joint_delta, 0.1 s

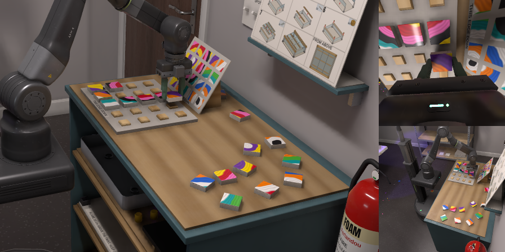R joints -14 38 84 0 58 -76, 566 61 67, 0 0 -100, 100 1 0, 49. Torso joints 405. Base. Camera -300 -1622 905, 44 78 -45, 89 -45 7

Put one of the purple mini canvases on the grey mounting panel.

R501499501501499500491
